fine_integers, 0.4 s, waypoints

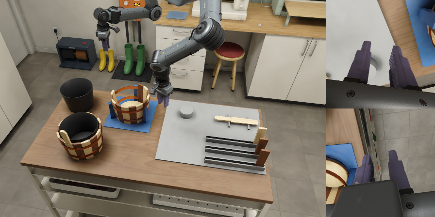R 320 -260 280, 0 0 -100, -72 -70 0, 25. L 315 275 196, -1 5 -100, 10 -99 -5, 30. Base. Camera 996 1061 1155, -47 -55 -69, -76 65 1
32015,-25986,27998,28933,-12233,-4,2545,31533,27475,19602,-30835,-1505,50,3017,0,0,0

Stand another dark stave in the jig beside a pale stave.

31998,-25998,27985,28921,-12229,2,2545,25015,40926,19538,-30858,2700,-71,3017,-2,20,1
